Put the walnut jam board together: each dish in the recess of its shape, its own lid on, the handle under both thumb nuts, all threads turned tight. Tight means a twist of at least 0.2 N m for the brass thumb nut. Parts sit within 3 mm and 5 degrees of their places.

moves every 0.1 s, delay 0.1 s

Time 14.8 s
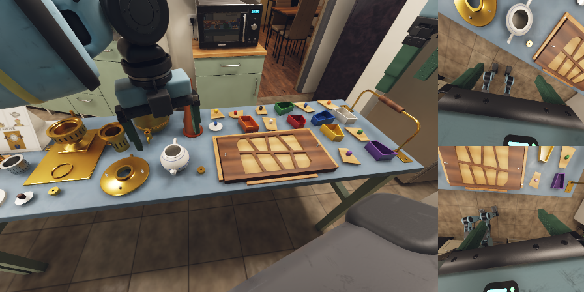C546 R590535328501600501591499541110e632496266 L476562316500600500591500541110e419519265 E476546

hold
L500493500
L500483500
L500477500
L500478499
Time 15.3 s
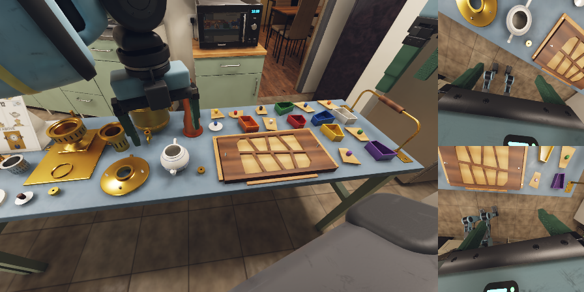C546 R590535328501600501591499541110e632496266 L476557316500600500591500541110e420517265 E476546

L501485499
L500493500
hold
hold
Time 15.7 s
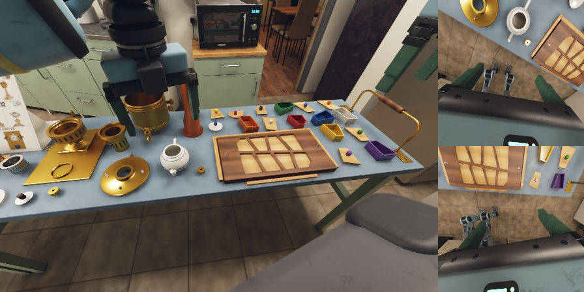C546 R590535328500600501591499541110e632496266 L476552316500600500591500541110e421514265 E476546

hold
B503500498
B512499493
L500501501 B524497486
B536496479
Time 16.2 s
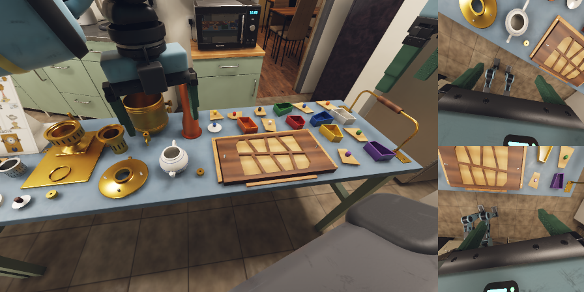C546 R590535329500600501591499541110e632496266 L476552316500600501591500541110e421515264 E476546

B546495473
B555493468
B560492465
B563492463
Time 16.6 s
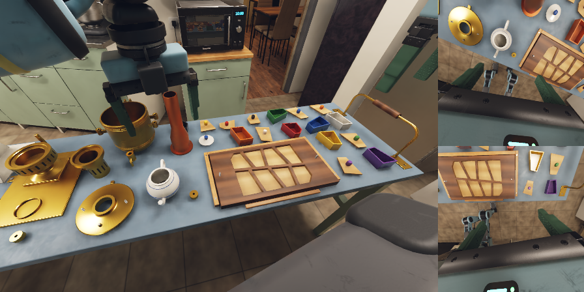C546 R590535328500600501591499541110e632496264 L476552316500600500591500541110e421515260 E476546

B564492463
B563492463
B559493465
B553494469
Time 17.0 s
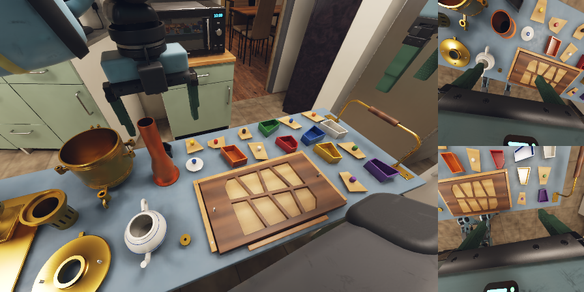C547 R590535328500600500591499541110e633496264 L476552316500600500591500541110e422514260 E476546

B546494473
B537495478
B526497485
B513499492
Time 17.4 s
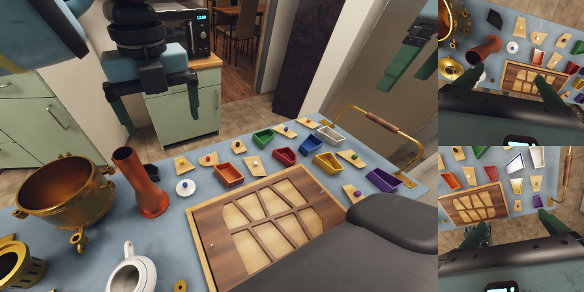C547 R590535328500600500591499541110e632496265 L476552316500600500591500541110e421514264 E476546

hold
hold
hold
hold
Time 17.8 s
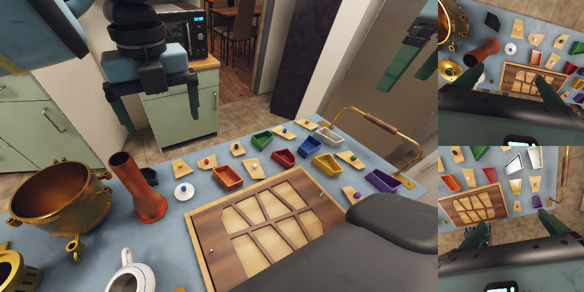C546 R590535328500600501591499541110e632496266 L476552316500600500591500541110e421515265 E476546

hold
hold
hold
L488504505500498500460
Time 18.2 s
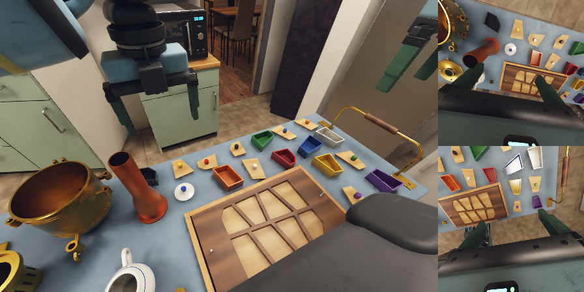C546 R590535328500600501591499541110e632496266 L476552316500600500591500541110e421514265 E476546

L475508512499495500460
L461513518498485499460
L453516521497474498460
L453518520496465496460
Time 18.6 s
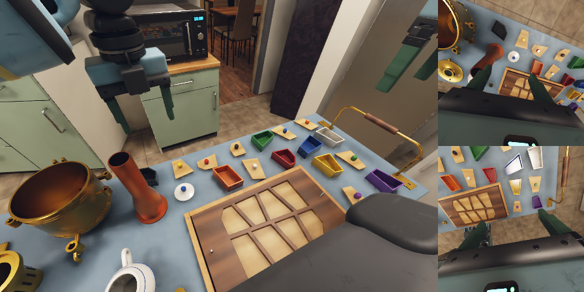C546 R590535328500600501591499541110e632496266 L463556322501600498584500555071e417517264 E476546

L459521518496460496460e487512497
L468531515497457495472e484515495
L476541512498457495500
L483554509498458495500
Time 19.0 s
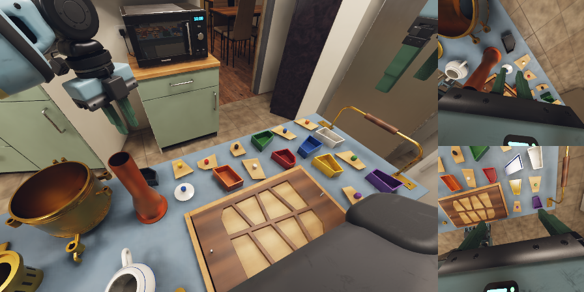C546 R590535328500600501591499541110e632496266 L448565329509600496545500589022e411523262 E476546

L489561508499461495500
L493563506500468495500e484532492
L495560504501475496500
L498547502501485498500
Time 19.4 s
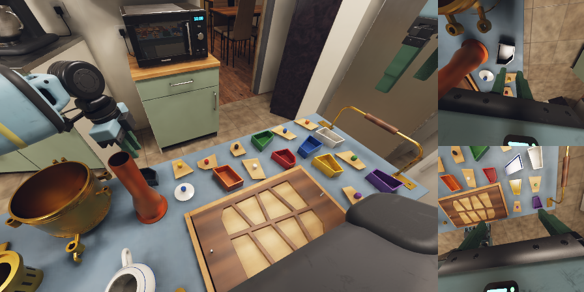C546 R590535328500600501591499541110e632496266 L443594332519598502486501599022e404537260 E476546

L499533501
L500516500501499500500
hold
L500500500
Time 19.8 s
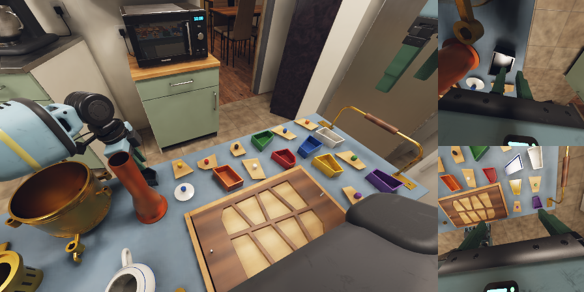C546 R590535328500600501591499541110e632496266 L442606332520598505476500597022e402545259 E476546

hold
hold
L500506500
L499513500
L499518500
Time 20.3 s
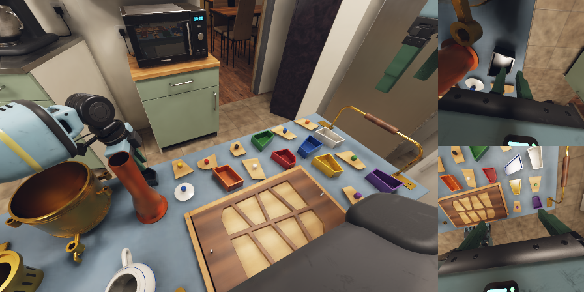C546 R590535328500600501591499541110e632496266 L442608332519598505476500597022e402546259 E476546

L499518501
L500513501
L500507500
L500503500
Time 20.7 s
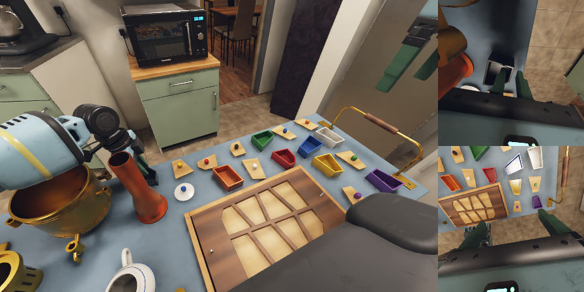C546 R590535328500600501591499541110e632496266 L442614333519598505476500597022e403550259 E476546

hold
L500500500
L500500500500500500478
L500500500
hold
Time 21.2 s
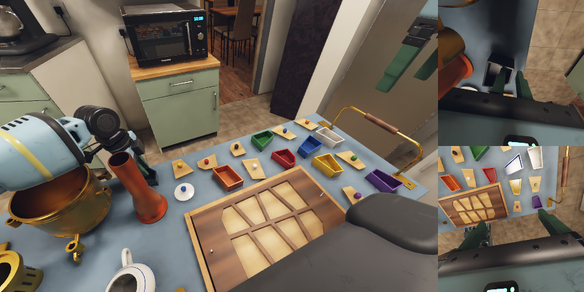C546 R590535328500600501591499541110e632496266 L442614332519598505476500597015e403550259 E476546

hold
hold
hold
L500487500e499489501
L500472500
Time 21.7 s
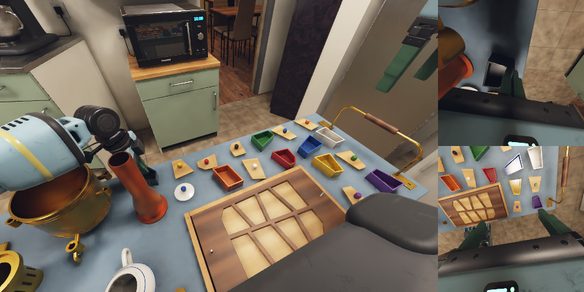C546 R590535328500600501591499541110e632496266 L442614332519598505476500597002e403550259 E476546

L500455500
L500449499
L500455499
L500470499
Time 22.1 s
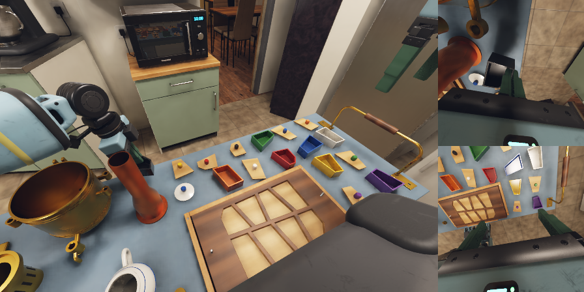C546 R590535328500600501591499541110e632496266 L442598333519598505476499597002e402541259 E476546

L500485500
L500495500
hold
hold
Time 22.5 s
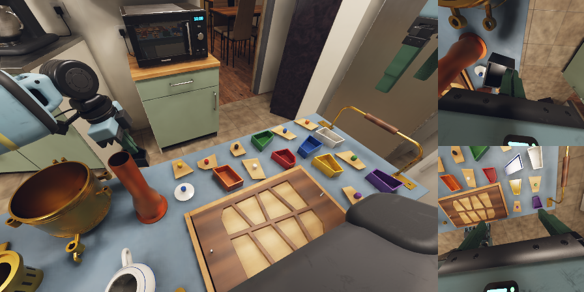C546 R590535328500600501591499541110e632496266 L442589332519598505476500597002e402537258 E476546

B499499500
B498496500
B497492500
B496488500
B495484500
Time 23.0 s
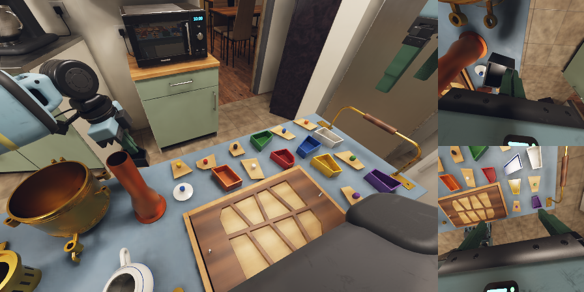C546 R590535328501600501591499541110e633496266 L442590332520598505476500597002e403537259 E476546

B494480500
B493477500
B491473500
B490470500
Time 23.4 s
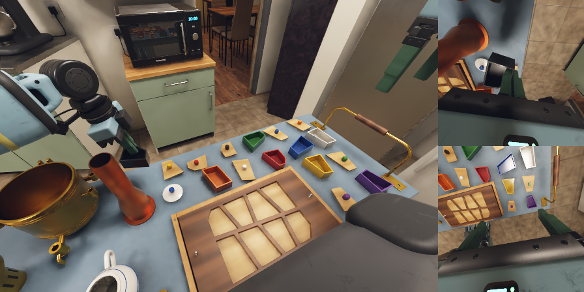C546 R590535328501600501591499541110e632496266 L442590332519598505476500597002e402537258 E476546

B490468499
B489466499
B488464500
B488462500
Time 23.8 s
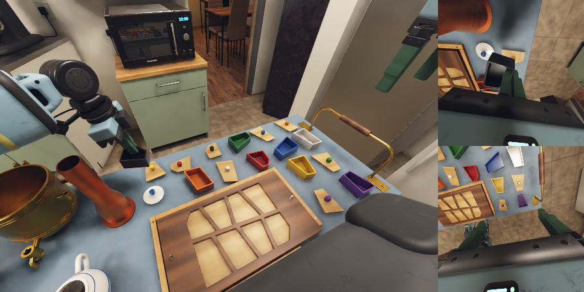C546 R590535328500600501591499541110e634496266 L442589332519598505476500597002e404537259 E476546

B488462500
B488462500
B488462500
B488462499
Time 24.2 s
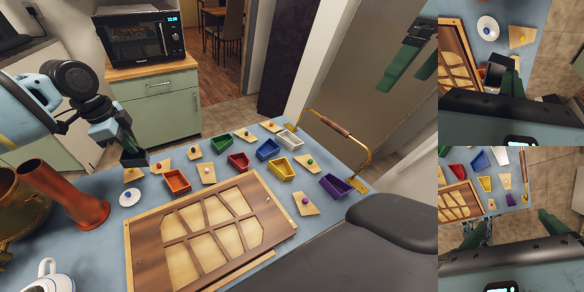C546 R590535328500600500591499541110e632496266 L442589332519598505476500597002e401537258 E476546

B488463499
B488466500
B489468500
B490469500
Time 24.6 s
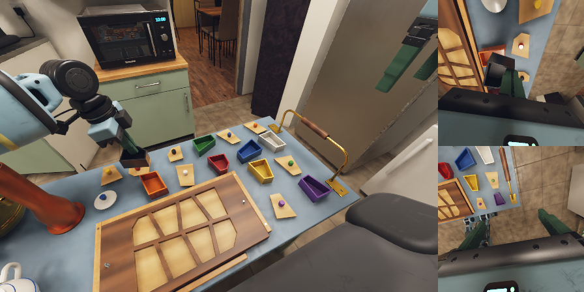C546 R590535328500600500591499541110e632496266 L442589332519598505476500597002e401537258 E476546

B491472500
B492475500
B493479499
B494482499
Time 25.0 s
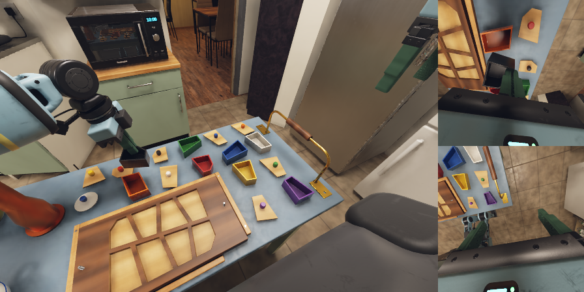C547 R590535328500600500591499541110e633496266 L442589332519598505476500597002e403537258 E476546

B495486500
B497490500
B498494500
hold
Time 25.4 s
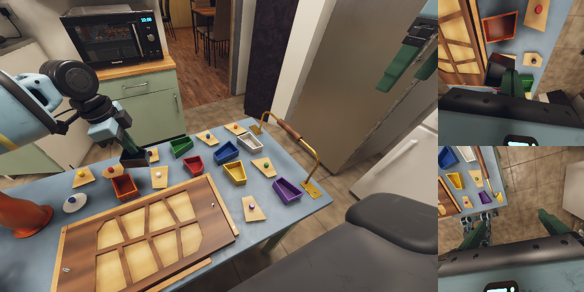C546 R590535328500600501591500541110e632496266 L442589332519598505476500597002e401537258 E476546

hold
hold
E512506
E538519
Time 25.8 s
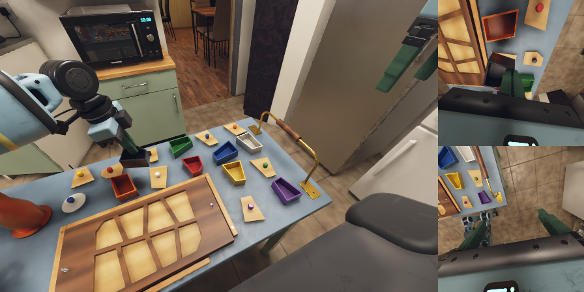C546 R590535328500600501591499541110e632496266 L442590332519598505476500597002e402537259 E476546

E568535
E585544
E581542
E556529
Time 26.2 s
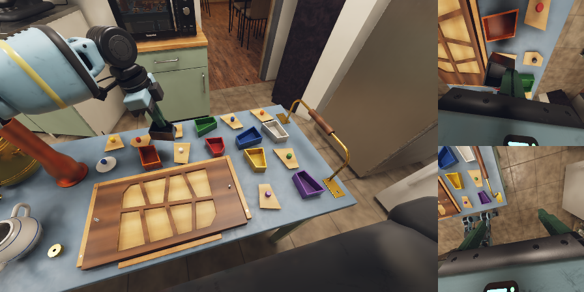C553 R609533308501600500598499519110e636494237 L466587345520598501499500600002e410535282 E489553

hold
hold
hold
hold
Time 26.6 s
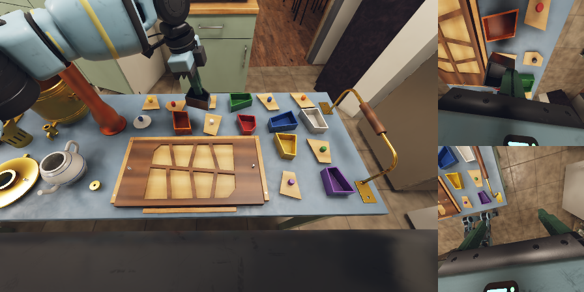C559 R622532288501600500600499500110e635492213 L488586351520598497518500598002e421534300 E500558

hold
hold
R493511502500502500460 L504502490500502500500
R485524504500506500460 L509504478500505500500
R477537506500516500460 L514506466500514500500
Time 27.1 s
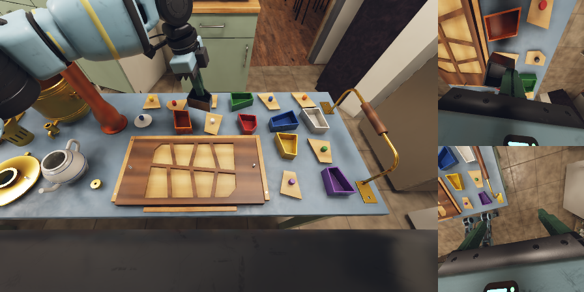C559 R620535288501600500600499497110e635492213 L490586348520598496520499598002e421534300 E500558

R471546507500527500500 L518507458500525500500
R468551508500536501500 L519509452499534500500e503504501
R467553509500542501500 L520509448499539500500e507503502
R466555509500544501460 L521509447499541500500e512505503
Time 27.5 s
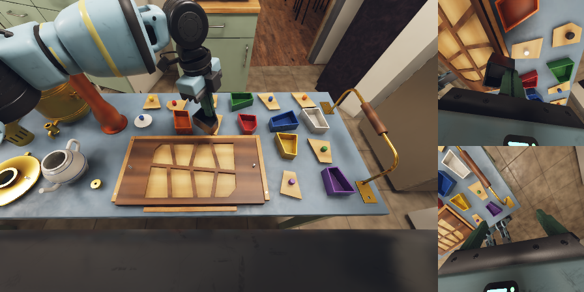C559 R608555292501600500590499456096e633490219 L497590330517598489557500582002e419536300 E500558

R465555509500545500460 L521510447500542501500e515506503
R466554510500545500460 L520510448500541501500e518506503
R466554509501543501462 L520510448499539500500e521506503
R468553509501535501500e481506555 L519511452499532500500
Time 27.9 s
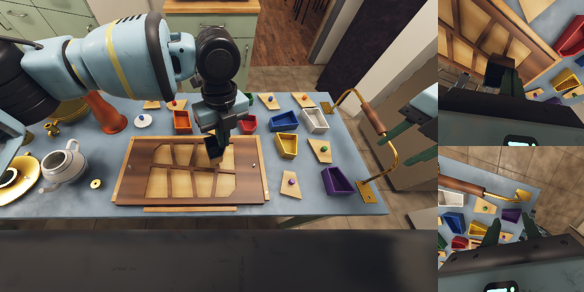C559 R593579296501600499544499410038e624481237 L506594306507598482594500534002e426538301 E500558

R470550508500526500500e495524551 L517513457500525501500
R478541506500516501500e502528538 L512514471500515501500
R487529504501508501500e502522524 L507514484499507500500
R493515502e503513511 L503509492499503499500
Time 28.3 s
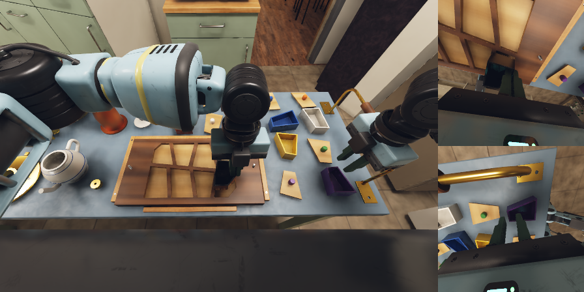C559 R582598299500600499512499401022e619488258 L512599291500598481600500502002e435541302 E500558

R498504501501501500500 L501504496
R500500500
hold
hold
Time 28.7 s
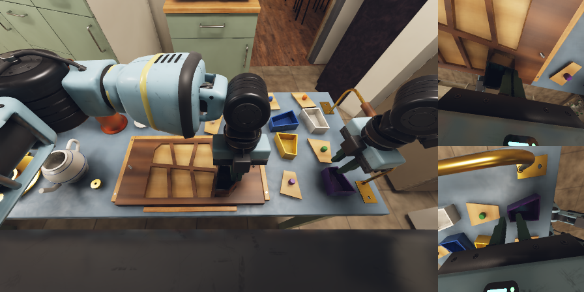C559 R581601299500600500510500401022e620491261 L513601289500598480600500500002e436543302 E500558

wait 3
L500503499
L501506498
L501507498
L500506500
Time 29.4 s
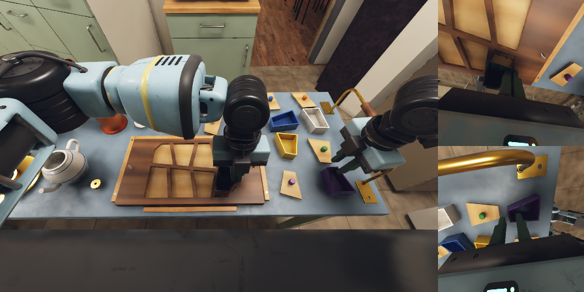C559 R581601299500600500510500401022e620491261 L513603289501598480600500501002e436543302 E500558

L499505501
L498505501
L499506500
L500506500
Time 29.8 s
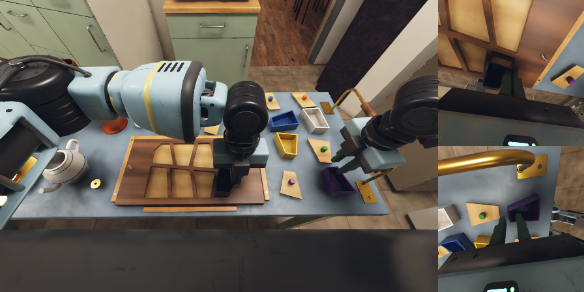C559 R581601299500600500510500401022e620491261 L513605289501598480600500501002e436545302 E500558

L501504500
L501502500500500500514
hold
hold
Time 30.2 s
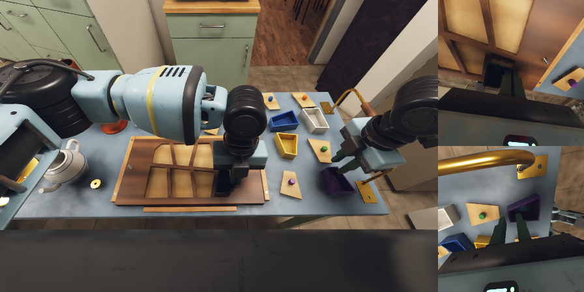C559 R581601299500600500510500401022e620491261 L513607289501598480600500501009e436546301 E500558

hold
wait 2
L500488500
L499476503500502500506
L499475518499512500500
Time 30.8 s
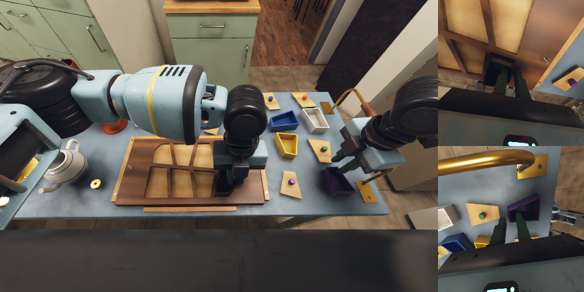C559 R581601299500600500510500401022e620491261 L513605289501598480600500501016e436545302 E500558

L499481534498523500500
L499489540497533501500
L498495540497539501500e522492500
L498499535497542502500e524493499
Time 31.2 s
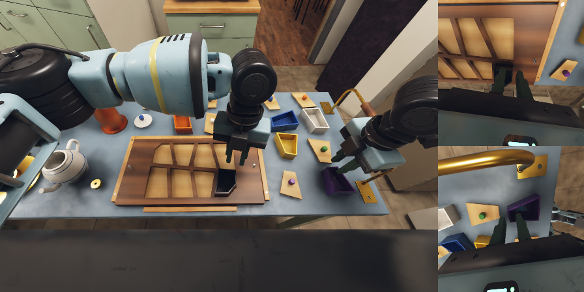C559 R581601299500600500510500401022e620491261 L512597299496598479597499477022e440541302 E500558

L498500531498543502500e523494498
L498501530499543502500e523495498
L498500531499542502500e520494497
L498500531499542503500e520494497
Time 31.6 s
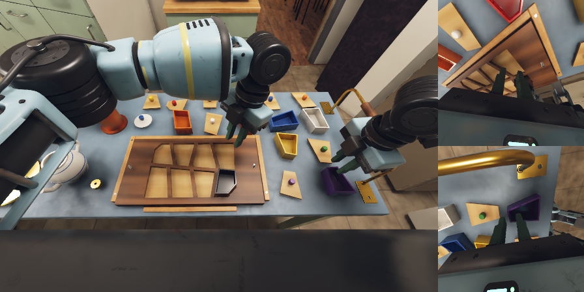C559 R581600299500600500510500401022e620491261 L511597315479596484559499420022e450538301 E500558

L498500532500543503500e516492497
L499500532500543503500
L500499532501542503500
L501500533501543503500
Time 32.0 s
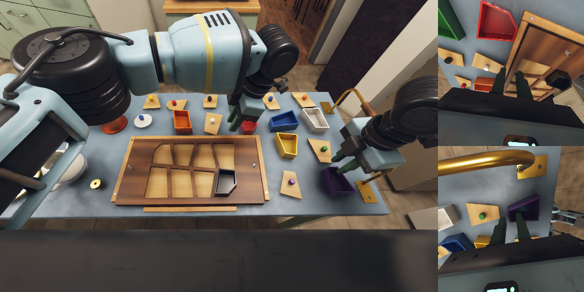C559 R581600299500600500510500401022e620491261 L511596329469595499501499400022e457535300 E500558

L501500533501543503500
L501500533502543503500e497494501
L502500534503543502500e492494502
L503500535503543501500e487494502
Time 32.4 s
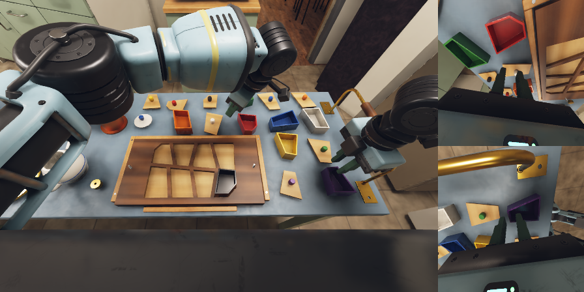C559 R581600299500600500510500401022e620491261 L511596343471594520441499419022e458534300 E500558

L503501536502542501500
L503503538503539501500
L503507539503534501500
L503512529502524500500
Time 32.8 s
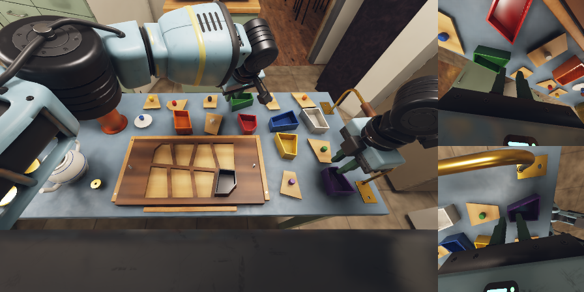C559 R581601299500600500510500401022e620491261 L512597359487592537405500468022e454534301 E500558

L502514517501514500500
L501510507
hold
L501500500500500499500
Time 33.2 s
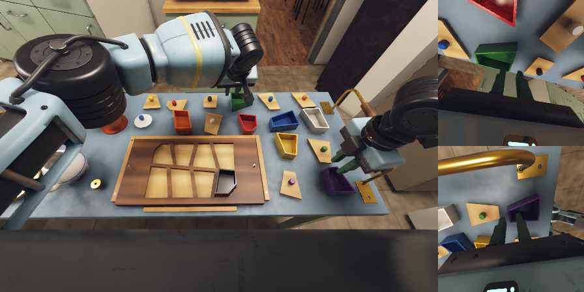C559 R581601299500600500510500401022e620491261 L513602368496591541400499492022e454538301 E500558

hold
hold
L500501499
hold
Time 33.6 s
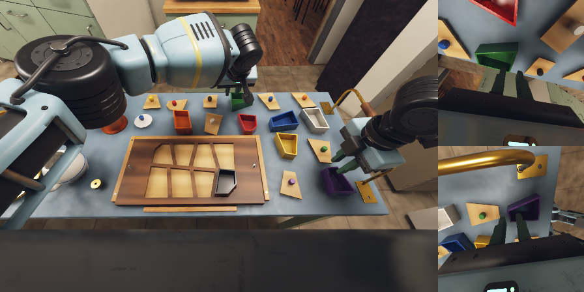C559 R581601299500600500510500401022e620491261 L513602368497591541400500492022e454538301 E500558

hold
L500507501500501500500
L500514501500503500500
L501519500
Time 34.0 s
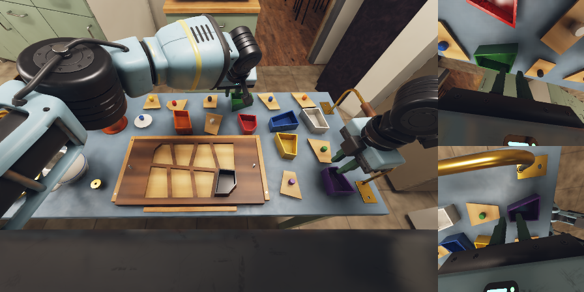C559 R581601299500600500510500401022e620491261 L513604368497591541400500493022e454539301 E500558

L500518500
L500514500
L500508501
hold
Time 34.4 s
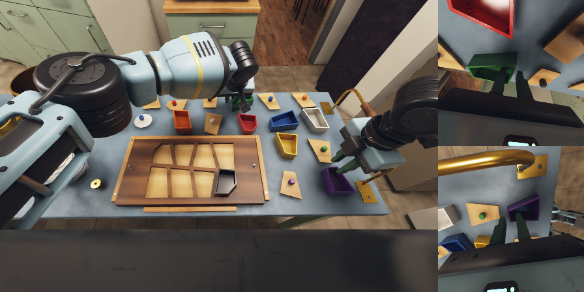C559 R581601299500600500510500401022e620491261 L513610368498591541400500495022e454543300 E500558

L500501500
L500500500500500500478
hold
hold
